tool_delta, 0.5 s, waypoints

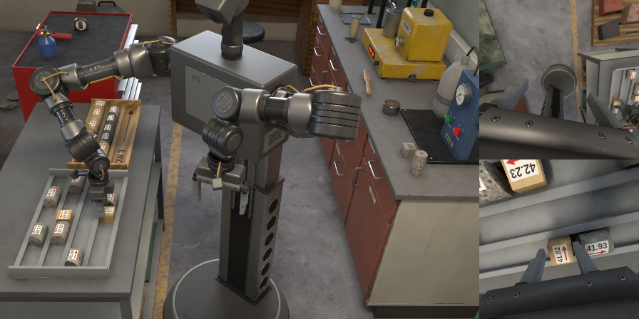R -408 1245 1317, 0 100 0, -4 0 100, 51. L -3 886 972, 0 100 0, -95 0 32, 110. Base. Camera 2128, 3 61 79, 100 -5 0

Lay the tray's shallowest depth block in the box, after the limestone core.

R500500520 L500500500 B500500500
